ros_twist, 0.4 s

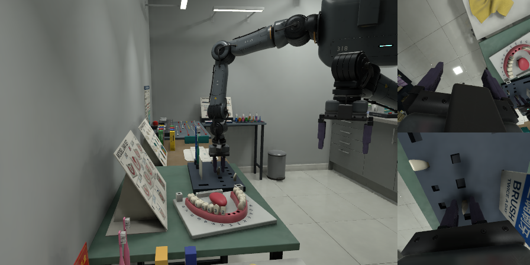R 127 -566 50, -1 0 -100, 60 -80 -1, 28. L 462 -33 299, 0 0 -100, 0 -100 0, 94. Base. Camera 1256 -13 467, -85 -50 -18, -51 86 -1

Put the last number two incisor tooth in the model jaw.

right_twist: {linear: {x: 0.000, y: 0.000, z: -0.012}, angular: {x: -0.01, y: 0.00, z: 0.00}}
right_gripper: {position: 0.000}
left_twist: {linear: {x: 0.000, y: 0.000, z: 0.000}, angular: {x: 0.00, y: 0.00, z: 0.00}}
left_gripper: {position: 0.094}
cmd_vel: {linear: {x: 0.000, y: 0.000}, angular: {z: 0.000}}
